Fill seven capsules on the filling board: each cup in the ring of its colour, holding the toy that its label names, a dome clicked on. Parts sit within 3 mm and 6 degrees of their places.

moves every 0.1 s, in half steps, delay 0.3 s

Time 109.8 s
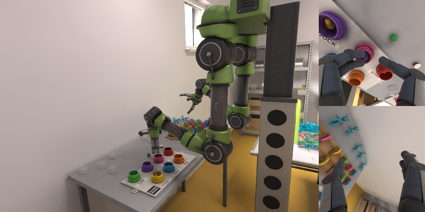C512 R544573614445544571473410534126t500425646i512574647m488574647e613584526 L483614503500600500491500600028t500523629i512478631m488478630e549584435

L481524526
L493522511
L497514503
L500506500
hold
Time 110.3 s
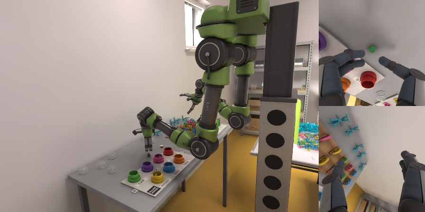C512 R544573614445544571473410534126t500425646i512574647m488574647e613584526 L475618513500600500491500600028t500523629i512478631m488478630e541583442

hold
hold
L502510499
L502520499
L502534499
L502540499
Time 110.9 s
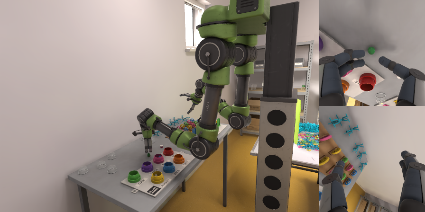C512 R544573614445544571473410534126t500425646i512574647m488574647e613584526 L475619513500600500491500600028t500523629i512478631m488478630e541583442

L502538499
L502528499t500496500i500505499m500504500
L500516498t500495500m500505500
L500508500i500505499
L500504500t500495500i500505500m500505500
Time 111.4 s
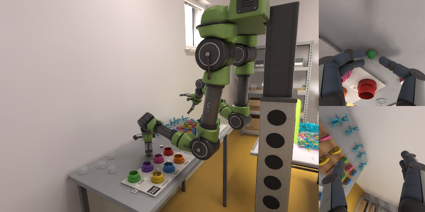C512 R544573614445544571473410534126t500425646i512574647m488574647e613584526 L475625513500600500491500600028t500523629i512478631m488478630e542583441

Lt500495500i500505500m500505500
Lt500495500m500505500
Lt500495500i500505500m500505500
Lt500501500i500499500m500505500
Lm500505500
